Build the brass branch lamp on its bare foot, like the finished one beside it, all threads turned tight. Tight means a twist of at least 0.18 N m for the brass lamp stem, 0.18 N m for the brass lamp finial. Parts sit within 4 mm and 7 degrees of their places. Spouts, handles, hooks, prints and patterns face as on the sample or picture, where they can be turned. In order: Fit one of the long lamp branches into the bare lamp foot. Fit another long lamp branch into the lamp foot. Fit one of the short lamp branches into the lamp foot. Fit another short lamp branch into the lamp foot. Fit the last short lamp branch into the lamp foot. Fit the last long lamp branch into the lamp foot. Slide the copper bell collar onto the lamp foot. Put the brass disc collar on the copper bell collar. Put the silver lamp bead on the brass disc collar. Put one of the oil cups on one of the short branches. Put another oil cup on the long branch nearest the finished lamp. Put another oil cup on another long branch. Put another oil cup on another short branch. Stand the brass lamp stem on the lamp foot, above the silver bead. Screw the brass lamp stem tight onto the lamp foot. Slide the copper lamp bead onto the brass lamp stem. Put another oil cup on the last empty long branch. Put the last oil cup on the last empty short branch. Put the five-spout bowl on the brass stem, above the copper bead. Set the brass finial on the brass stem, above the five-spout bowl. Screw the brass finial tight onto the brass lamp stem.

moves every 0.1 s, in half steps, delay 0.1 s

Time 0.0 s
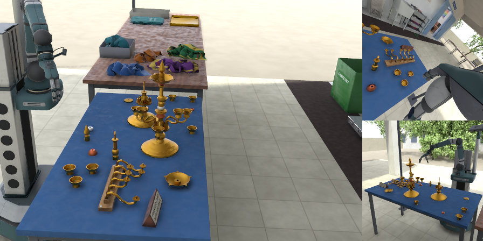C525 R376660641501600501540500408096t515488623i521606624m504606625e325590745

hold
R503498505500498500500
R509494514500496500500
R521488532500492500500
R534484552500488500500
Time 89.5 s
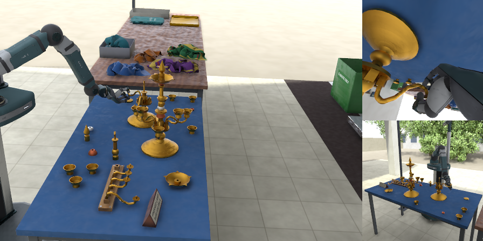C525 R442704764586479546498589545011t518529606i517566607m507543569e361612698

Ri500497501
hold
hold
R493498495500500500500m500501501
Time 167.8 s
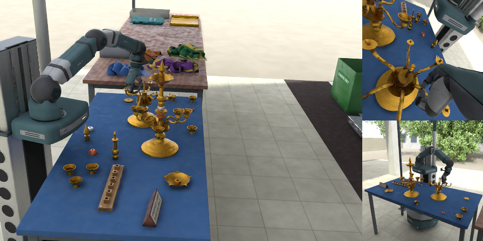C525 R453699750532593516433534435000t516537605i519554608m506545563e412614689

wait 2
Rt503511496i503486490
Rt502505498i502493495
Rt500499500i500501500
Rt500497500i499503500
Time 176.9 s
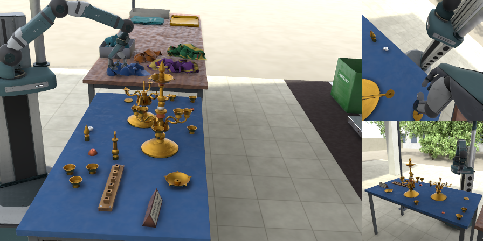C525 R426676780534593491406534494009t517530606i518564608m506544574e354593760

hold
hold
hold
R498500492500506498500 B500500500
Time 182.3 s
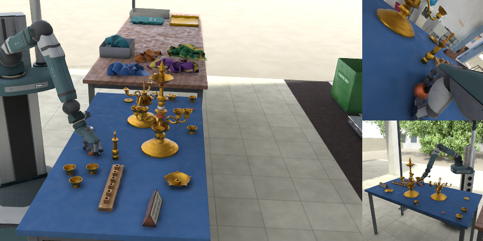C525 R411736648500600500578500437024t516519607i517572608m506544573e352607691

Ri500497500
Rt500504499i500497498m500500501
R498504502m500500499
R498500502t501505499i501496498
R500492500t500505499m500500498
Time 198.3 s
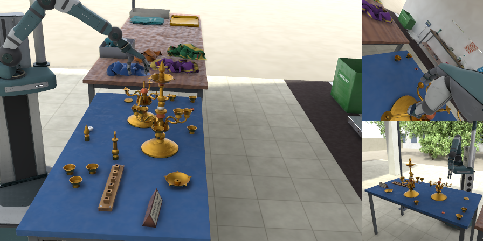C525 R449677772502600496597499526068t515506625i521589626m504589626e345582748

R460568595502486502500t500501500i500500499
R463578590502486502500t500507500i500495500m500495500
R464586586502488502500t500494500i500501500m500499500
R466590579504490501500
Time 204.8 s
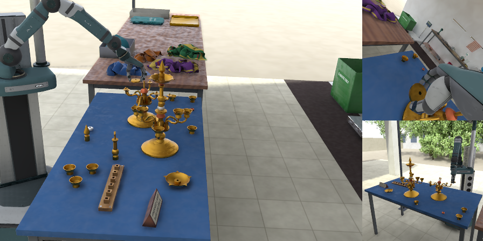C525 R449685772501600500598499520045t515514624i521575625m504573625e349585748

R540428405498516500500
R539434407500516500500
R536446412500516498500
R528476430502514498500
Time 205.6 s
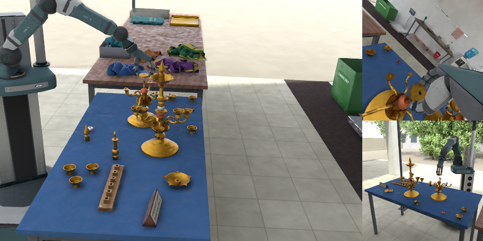C525 R462669742502600500600498500045t515514624i521575625m504573625e350585737

hold
hold
hold
R498504500
R498508500
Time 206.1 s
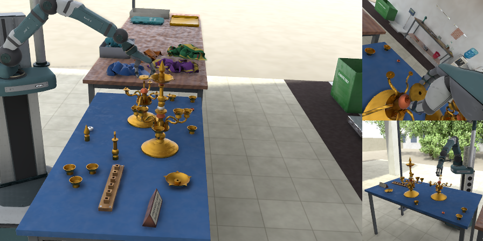C525 R462671741503600500600497500045t515514624i521575625m504573625e350585737

R498510500
R498510502
R498506500
R498502498500500498500
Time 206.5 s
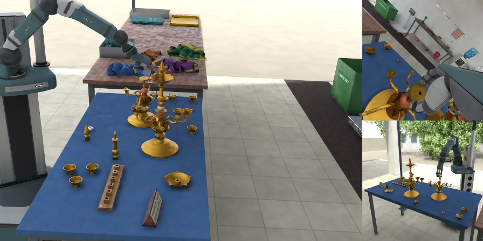C525 R462673742503600500600497500045t515514624i521575625m504573625e351586737

R500500500
R502500500
R502502500
R502502498
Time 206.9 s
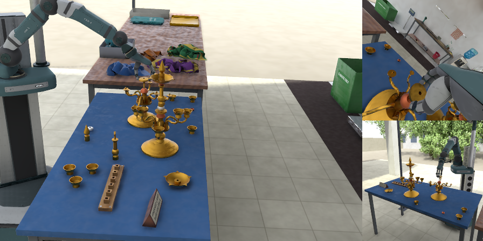C525 R462674742504600500600496500045t515514624i521575625m504573625e351586737

hold
R500500500
hold
R498500500
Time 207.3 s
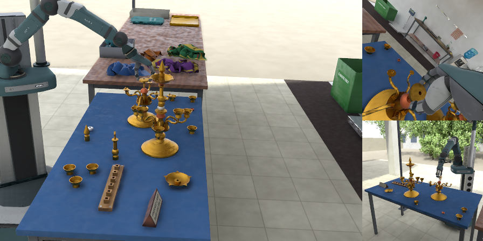C525 R462674741504600500600496500045t515514624i521575625m504573625e352586737

hold
hold
hold
R498508500
R498518500
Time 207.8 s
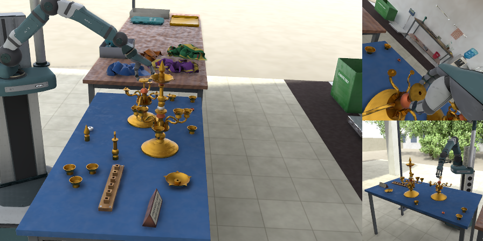C525 R462675741504600500600496500045t515514624i521575625m504573625e352586737

R500528500
R500534500
R498530500
R500520500
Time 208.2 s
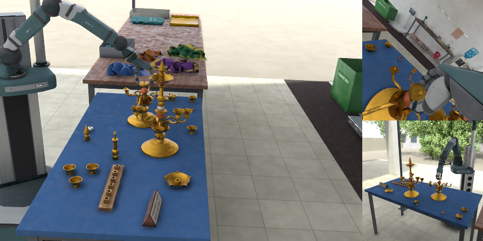C525 R462681742503600500600497500045t515514624i521575625m504573625e354588737

R500510500
R500506500
R498504498
hold
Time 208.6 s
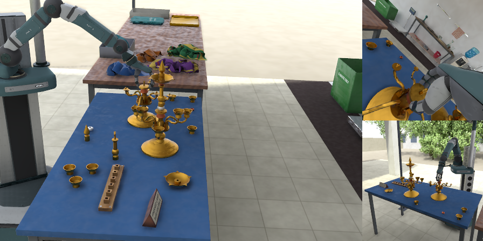C525 R462684742504600500600496500045t515514624i521575625m504573625e355589737

hold
R500498500t500517498i500490499m500492498
Rt500513499i500493499m500494499
Rt500504500i500498500m500498500
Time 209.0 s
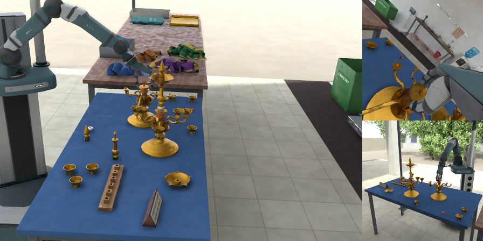C525 R462684741503600500600497500045t515514624i521575625m504573625e355589737

Rt500499500i500501500m500501500
Rt500497500i500503500m500503500
Rt500495500i500505500m500505500
Rt500490500i499512500m500513500
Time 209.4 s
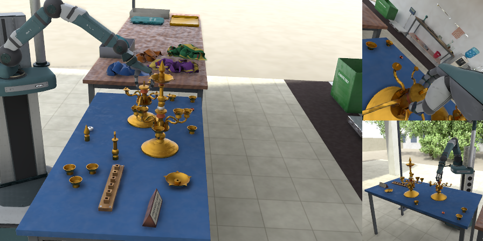C525 R462684742504600500600496500050t515511624i521577625m504575626e355589737

Rt500494500i500510500
Rt500498500
Rm500503499
hold
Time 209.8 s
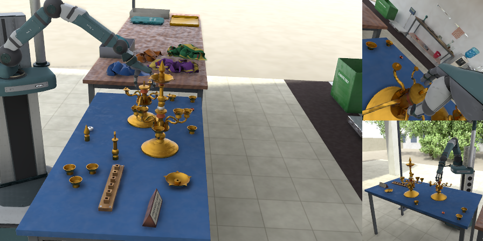C525 R462684741504600500600496500067t515505624i521587625m504587625e355589737

Rt500501500
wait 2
R500490500
R500474500
R498450500
R493432497500502502500t500506500i500494500m500494500
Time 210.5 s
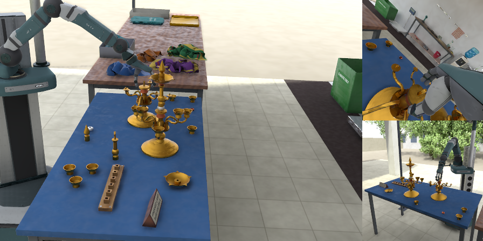C525 R462682742504600500600496500067t515506624i521587625m504587625e354588737

R472434486504508501500t500502500i500499500m500499500
R448446470506514501500t500507500i500496500m500498500
R418470455507516503500i500495500m500495500
R400496444505518503500i500495500m500495500
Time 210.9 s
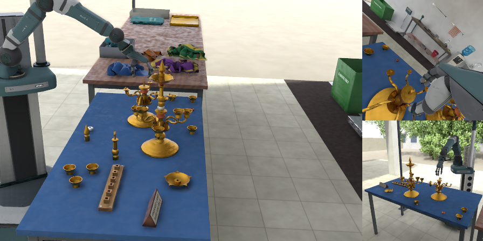C525 R456668738503600503600497494060t515509624i521585625m504585625e345581736

R393520442503516503500t500504500i500495500m500495500
R395538441500514502500t499500500i500499500m500500501
R400554444500512502500t500506500i500496500m500498500
R404566447499512504500t500502500i500498500m500497500
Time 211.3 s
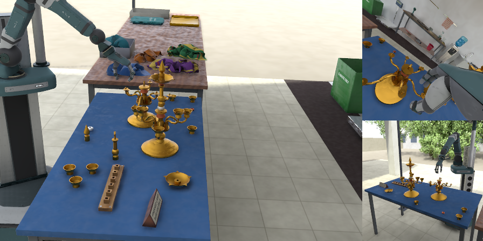C525 R434671727503600505598498482050t515514624i521579625m504580625e330572733

R413576450499510504500t500505499i500496499m500497499
R418584453497510503500t500499500i500499500m500499500
R423592458497508503500t500499500m500499500
R430596460497508503500i500501500
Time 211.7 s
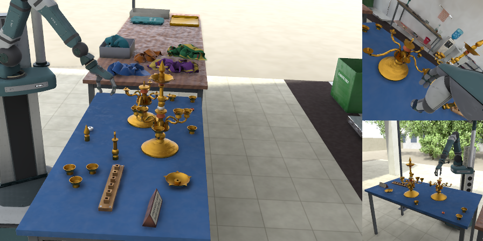C525 R414688717502600504597499474043t515518624i521575625m504577625e326571730

R436598461497506503500i500501500
R441596466494506501500
R456584475496504501500
R472570484
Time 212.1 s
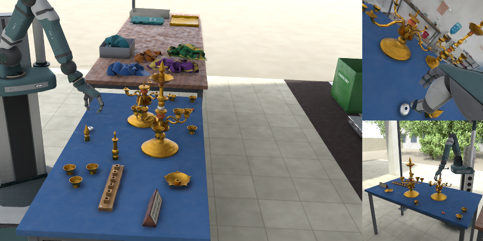C525 R400709709501600501595500469045t515517624i521577625m504577625e336576724

R487550488
R497532495
R500516498500500500500
hold
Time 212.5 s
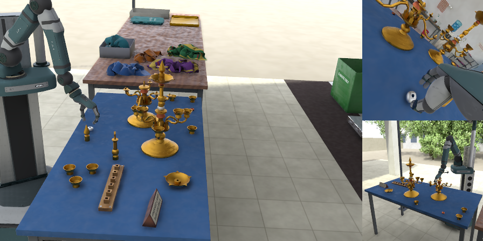C525 R396721707500600500595500468045t515517624i521577625m504577625e346583720

hold
hold
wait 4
R502508498
R502518498
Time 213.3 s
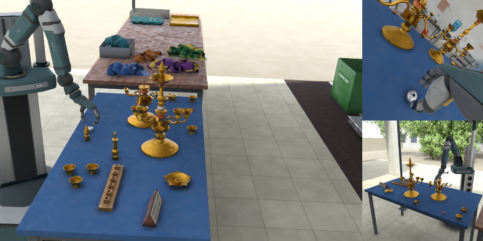C525 R396722707500600500595500468045t515517624i521577625m504577625e346584720

R500528498
R500534498
R502530500
R500522500
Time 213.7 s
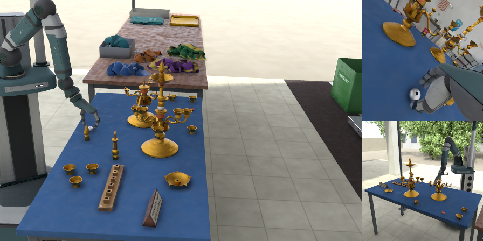C525 R396727706500600500595500468045t515517624i521577625m504577625e351588718

R500516500
R500514498
hold
hold
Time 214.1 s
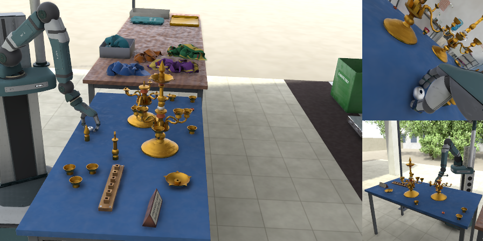C525 R396731706500600500595500468045t515517624i521577625m504577625e354592717

hold
Rt500505500i500495500m500495500
R500500500
Rt500505500i500495500m500495500
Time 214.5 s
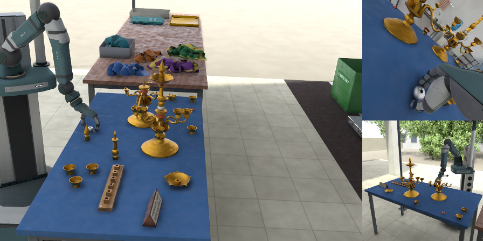C525 R396732706500600500595500468041t515519624i521575625m504574625e354592717

Rt500504500i500495500m500495500
Rt500504500i500495500m500495500
Rt500504500i500495500m500495500
Rt500504500i500495500m500495500
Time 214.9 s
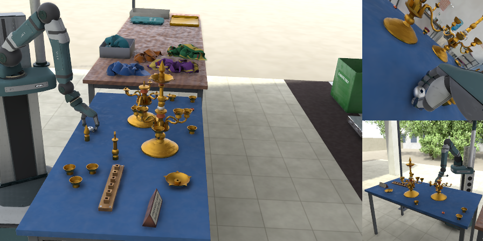C525 R396732706500600500595500468030t515523624i521569625m504568625e354592717

Rt500499500i499500500m500495500
Rt500503499i500498499m500499499
Rt500510498i500495499m500499499
Rt501516496i500491497m500498498
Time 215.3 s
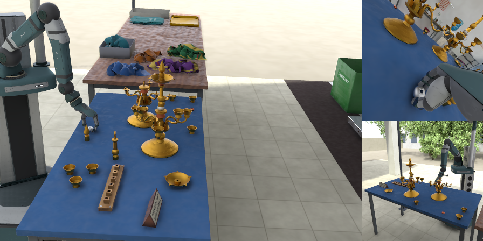C525 R396732706500600500595500468028t515523624i521567625m504566625e354592717

Rt501512497i500493498m500497499
R500496500i499492498m500496499
R500492500t501511498
R498488500m500495499
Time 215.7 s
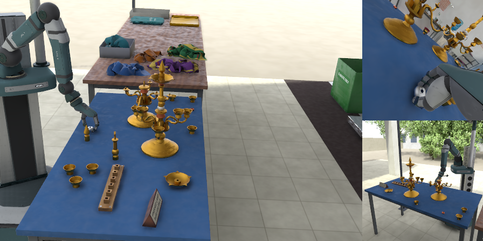C525 R397731706500600500595500468026t515526624i521567625m504566625e354592717

R498484500
R500478500t501513497
R500468500t501514497i500492498
R500466500t501515496i500491498m501495498
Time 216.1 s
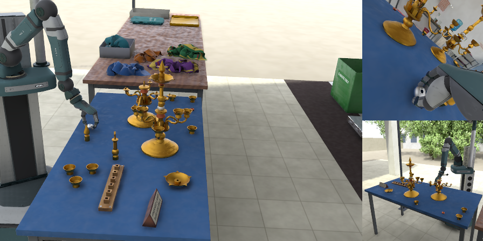C525 R396727706500600500595500468026t515525624i521566625m504566625e352589718

R500470500t501516496
R500480500i499490497
R500490500
hold
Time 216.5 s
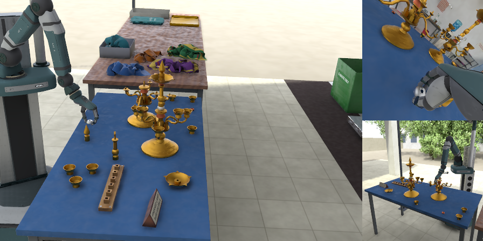C525 R396722706500600500595500468025t515526624i521566625m504566625e347584719

hold
hold
R501490504500498500500
R503478512498494500500
R507460523498490500500
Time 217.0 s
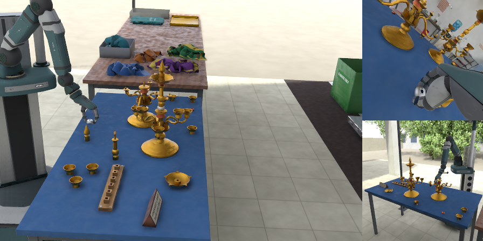C525 R397720707500600499595500469025t515526624i521566625m504566625e345582721

R514442534498486500500
R526422545496482501500
R540408553496480501500
R553406556498480500500
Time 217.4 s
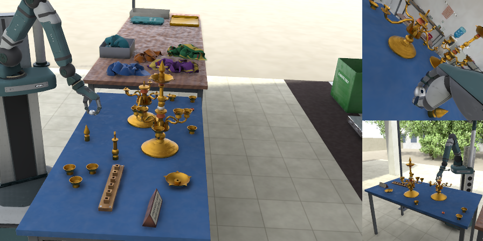C525 R400709713500600497598500479025t515526624i521566625m504566625e336576726

R565410555500482500500
R579416552502486500500
R587422548502488498500
R594430545502492498500
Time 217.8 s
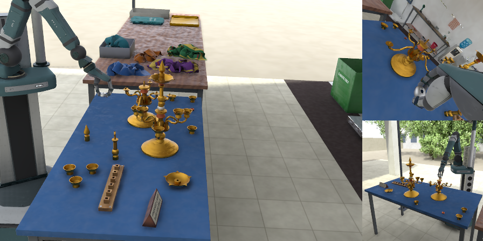C525 R414689724500600496600500492025t515526624i521566625m504566625e327571733

R598436544504494499500
R603442541504494499500
R607448538504496499500
R608454535504498499500
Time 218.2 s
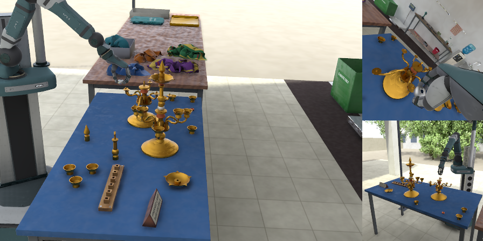C525 R439673734500600498600500498025t515526624i521566625m504566625e336575736

R606462534503498497500
R586482526
R560502520502500498500
R531516510
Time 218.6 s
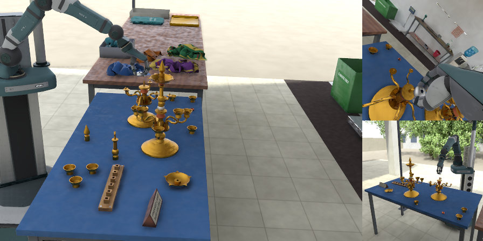C525 R458667740500600500600500499025t515526624i521566625m504566625e347582737

R509522502
R500514500500500498500
hold
hold
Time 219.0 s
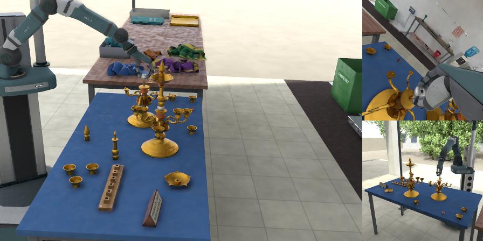C525 R462671742501600501600499499025t515526624i521566625m504566625e351585737

hold
R498502500
R498506500
R496508501
R496508501
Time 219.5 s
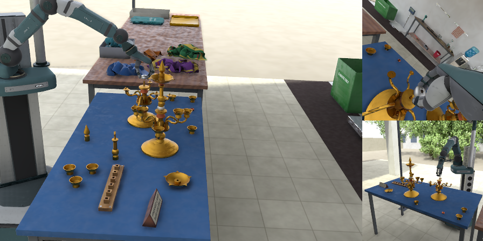C525 R462672742501600501600499499025t515526624i521566625m504566625e351585737

R498506498500502502500
R500504498
R502502500500500500500
hold
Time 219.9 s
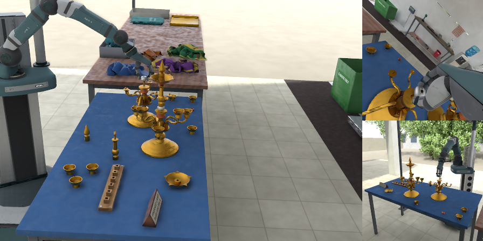C525 R461673742500600501600500499025t515526624i521566625m504566625e351586737

R500502500
R500502498
R502502498
hold
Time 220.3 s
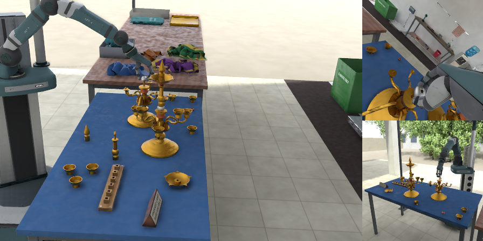C525 R462674742501600501600500499025t515526624i521566625m504566625e352586737

R500500500
R498500500
hold
R498500500
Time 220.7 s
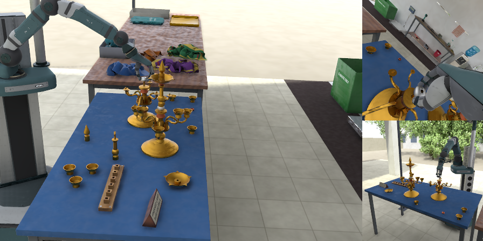C525 R462674742501600501600499499025t515526624i521566625m504566625e352586737

hold
hold
R500510500
R500520500
R498524500
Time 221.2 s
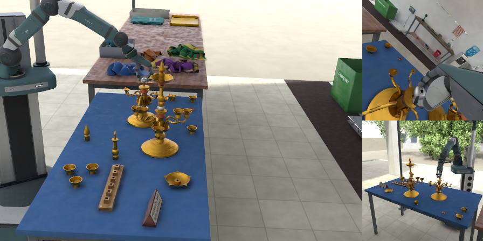C525 R462676742501600501600499499025t515526624i521566625m504566625e352586737

R498522500
R500518500
R500512500
hold
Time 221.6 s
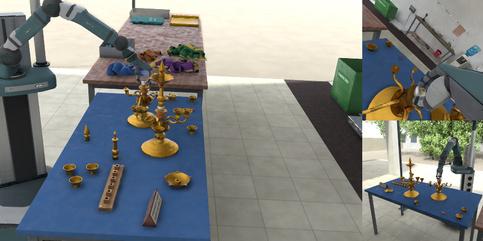C525 R462681742500600501600500499025t515526624i521566625m504566625e354588737

R498500500
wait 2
Rt502512497i500493498m500496498
Rt501504499i500498499m500498499
Rt500499500i500501500m500501500
Rt500497500i500503500m500503500
